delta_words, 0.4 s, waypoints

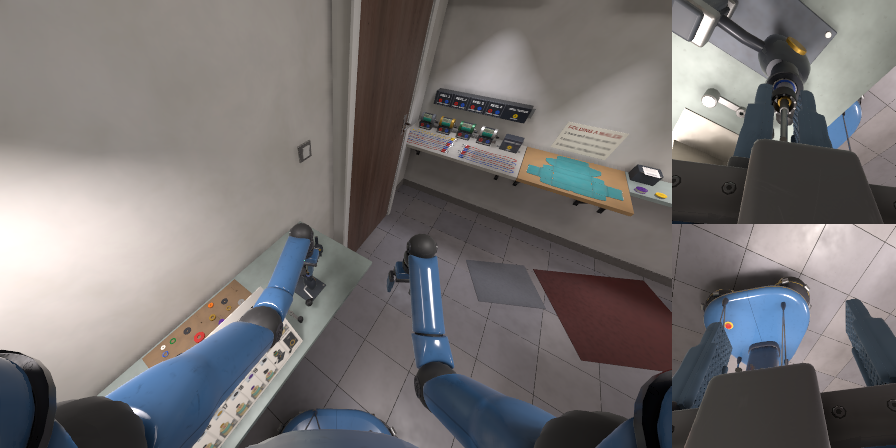R 235 728 392, 0 100 0, 100 0 -2, 94. L -114 805 508, 0 100 1, 98 0 -18, 20. Base. Camera 962, 0 72 69, 100 0 0

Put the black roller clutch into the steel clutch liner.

R right 0 L down 9 close 8 B500500500
